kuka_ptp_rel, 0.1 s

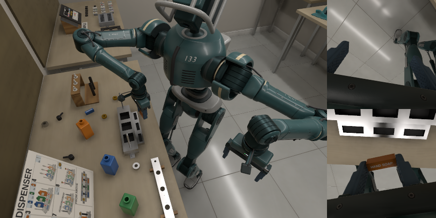R joints 100 32 -114 137 -98 70 -60, 268 -97 942, 0 0 -100, -26 -97 0, 49. L joints 132 105 -112 132 -85 111 -150, 258 409 1063, 0 0 -100, 0 -100 0, 110. Torso joints 436. Base. Camera 647 437 1687, -47 -47 -74, -70 72 -2

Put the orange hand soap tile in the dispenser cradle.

R: PTP_REL {A1 -0.03, A2 0.16, A3 -0.06, A4 -0.09, A5 0.01, A6 -0.07, A7 -0.25}
R: GRIP(47.0)
L: PTP_REL {A1 -0.03, A2 -0.25, A3 -0.10, A4 -0.05, A5 0.04, A6 -0.11, A7 0.17}
SET_base({forward 0.9, left -0.5, turn_left -0.51})
